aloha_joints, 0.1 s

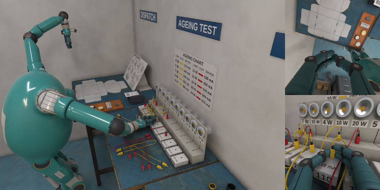R joints 65 58 -92 94 -45 -63 -144, 632 -247 54, 100 8 -3, 8 -99 11, 7, tips 0 -13 146, 12 11 147, -12 12 147. L joints 22 131 7 75 -52 112 -91, 330 511 467, 0 0 -100, 0 -100 0, 0, tips 0 6 145, 12 -3 146, -12 -3 146. Torso joints 460. Base. Camera -40 -1202 824, 47 76 -45, 84 -54 -3
[0.378, 2.288, 0.131, 1.301, -0.911, 1.961, -1.589, 0.00, 0.000, 0.006, 0.145, 0.012, -0.003, 0.146, -0.012, -0.003, 0.146, 1.130, 1.005, -1.597, 1.646, -0.790, -1.095, -2.512, 0.06, 0.000, -0.013, 0.146, 0.012, 0.011, 0.147, -0.012, 0.012, 0.147, 0.460, 0.000, 0.000, 0.000]

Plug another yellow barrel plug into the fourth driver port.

[0.378, 2.289, 0.131, 1.301, -0.911, 1.961, -1.589, 0.00, 0.000, 0.004, 0.144, 0.012, -0.002, 0.146, -0.012, -0.002, 0.146, 1.130, 1.005, -1.597, 1.645, -0.790, -1.095, -2.511, 0.11, 0.000, -0.018, 0.145, 0.012, 0.016, 0.146, -0.012, 0.017, 0.146, 0.460, 0.000, 0.000, 0.000]
